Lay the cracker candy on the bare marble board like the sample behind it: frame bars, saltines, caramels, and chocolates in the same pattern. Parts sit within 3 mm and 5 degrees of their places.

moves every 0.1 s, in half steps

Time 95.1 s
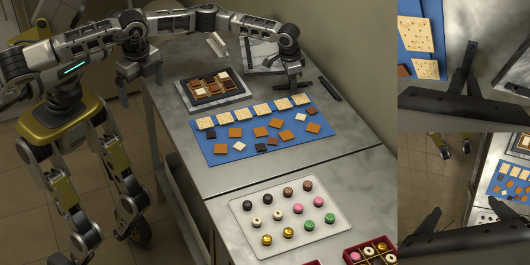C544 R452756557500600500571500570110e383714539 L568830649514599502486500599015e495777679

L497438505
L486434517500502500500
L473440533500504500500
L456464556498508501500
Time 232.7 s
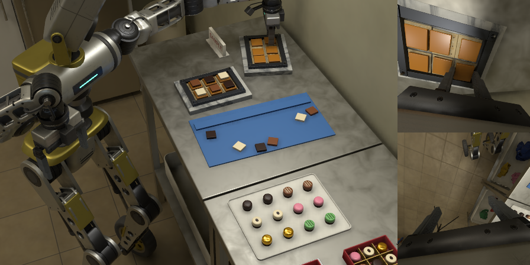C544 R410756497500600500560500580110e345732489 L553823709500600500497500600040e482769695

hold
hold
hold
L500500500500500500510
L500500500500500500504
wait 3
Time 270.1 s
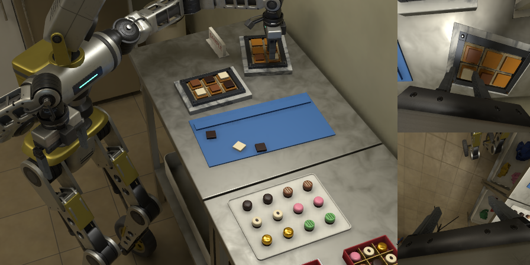C544 R410756497500600500560500580110e345732489 L551817677500600500495500600039e481769696

L483500398500496500500
L483498398
L485500400498496501500e525514473
L485500400e528512468
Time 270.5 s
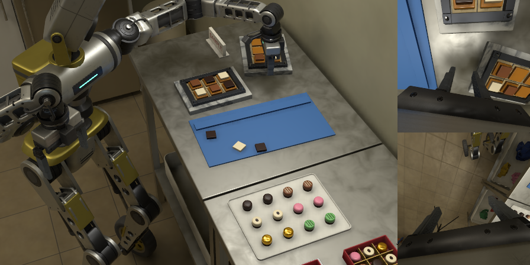C544 R410756497500600500560500580110e345732489 L547817655500600500492500600039e486772691

L485500400500496500500
L485500400500496500500
L485500400498496501500
L483500401498496501500
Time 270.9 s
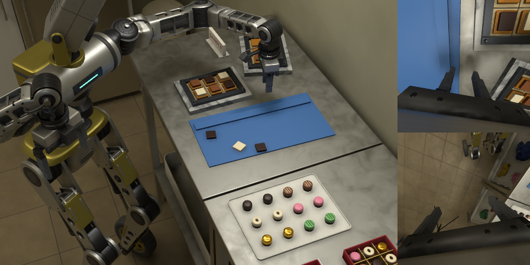C544 R410756497500600500560500580110e345732489 L544817632500600500489500599039e493776681

L483500401500496500500
L485500400500496500500
L485500400500496500500
L485502400
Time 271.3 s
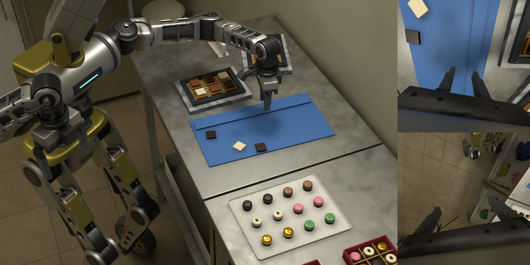C544 R410756497500600500560500580110e345732489 L540817610500600500485500599039e499780666

L483500398499496498500
L485500400
L485502402500496500500
L484506405
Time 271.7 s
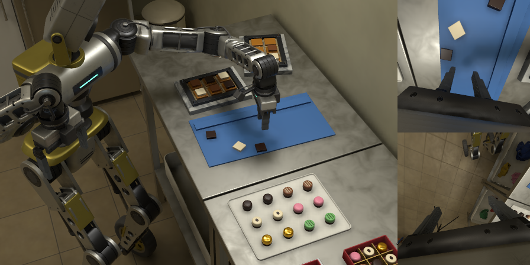C544 R410756497500600500560500580110e345732489 L536818588500600500483500598039e503782648

L488518425500498500500
L492534457e498508470
L497536481
L499520493
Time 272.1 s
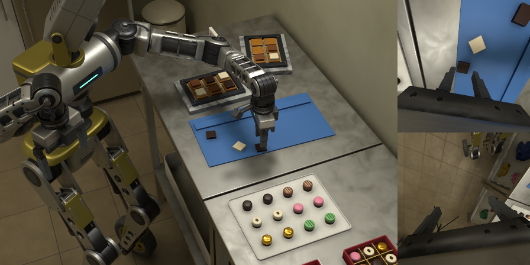C544 R410756497500600500560500580110e345732489 L534823577500600501482499598039e503783639

hold
hold
hold
hold
L500510500
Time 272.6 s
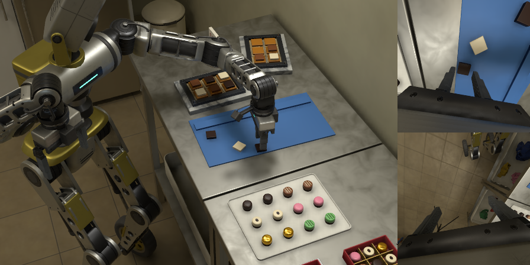C544 R410756497500600500560500580110e345732489 L534824576500600500482500598039e503784639

L500520500
L500522500
L500520500
L500516500
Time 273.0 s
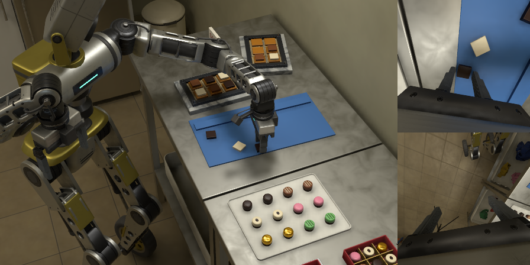C544 R410756497500600500560500580110e345732489 L534828576500600500482500598039e502786639

L500508500
L500502500
hold
hold
L500500500500500500496
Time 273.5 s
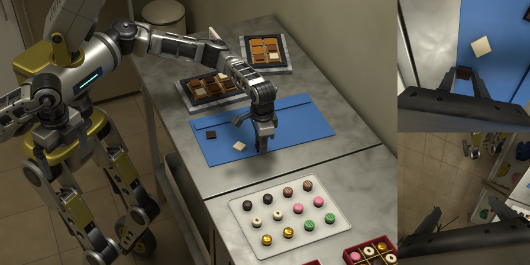C544 R410756497500600500560500580110e345732489 L534830576500600500482500598039e502786639

hold
L500500500500500500496
hold
L500500500500500500496
hold
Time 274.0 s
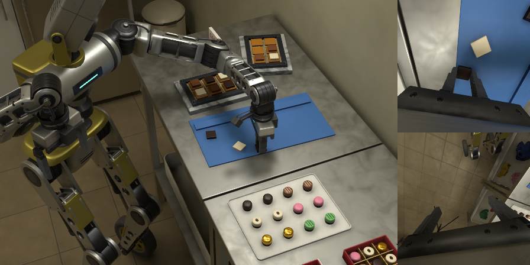C544 R410756497500600500560500580110e345732489 L534830576500600500482500598030e502786639

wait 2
L500494500
L500484500
L500464503
L501446507
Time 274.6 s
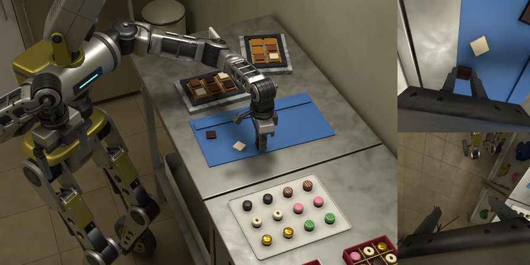C544 R410756497500600500560500580110e345732489 L534826576500600500482500598030e502785639

L502446530500502500500
L504460563e503474561
L505480588498502501500e498474586
L504492600498504501500e489486594
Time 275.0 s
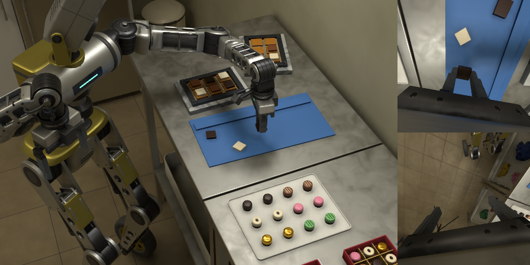C544 R410756497500600500559500580110e345732489 L535817589500600500483500599030e503779651

L504500602e482490592
L507500603501504502500e475492587
L505502604501504502500
L505502604500504500500
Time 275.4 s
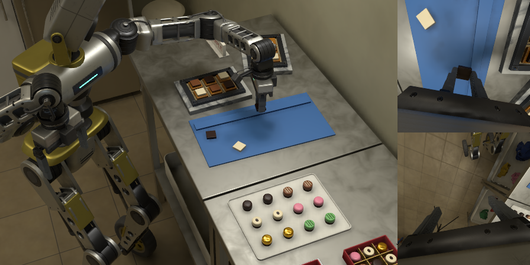C544 R410756497500600500560500580110e345732489 L536817612500600500486500599030e498777671

L507500603500504500500
L507500603500504500500
L504500602500504500500
L504500602502504499500
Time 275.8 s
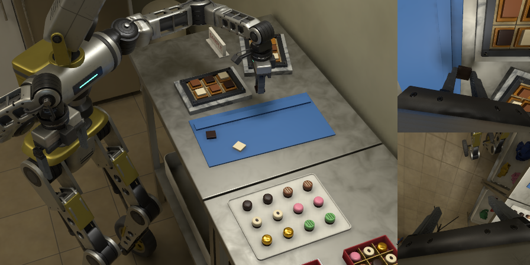C544 R410756497500600500560500580110e345732489 L537817635500600499489501599030e489773687

L507500603
L507500603501504502500
L507500603
L507500603500504500500
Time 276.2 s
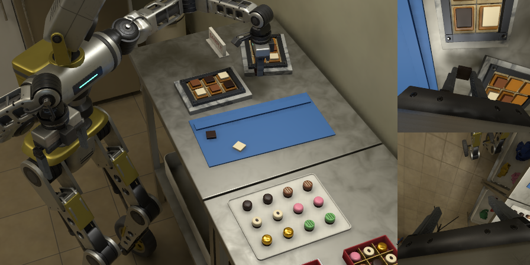C544 R410756497500600500560500580110e345732489 L539817657500600500492500600030e479767697

L505500604
L505500604502504499500
L505500601
L505500601500504500500
